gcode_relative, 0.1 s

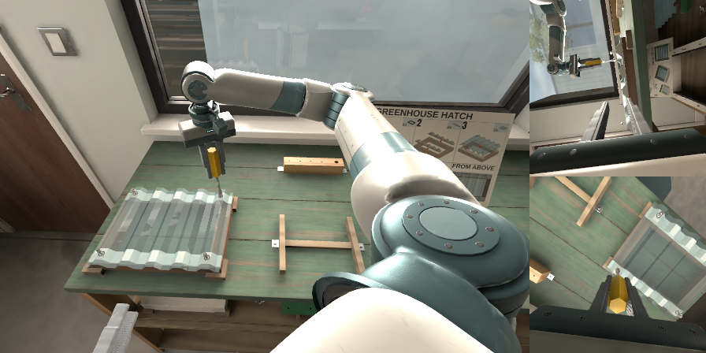R 576 -326 162, 0 0 -100, 33 94 0, 28. L 440 29 68, 67 -74 1, 0 0 -100, 40. Base. Head -45 44. Camera 111 -59 642, 51 -51 -70, -71 -71 0

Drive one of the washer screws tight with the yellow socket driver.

T1 G91 G1 X0.1 Y0.1 Z0.0 A-0.3 B0.3 C-9.5 S0.0
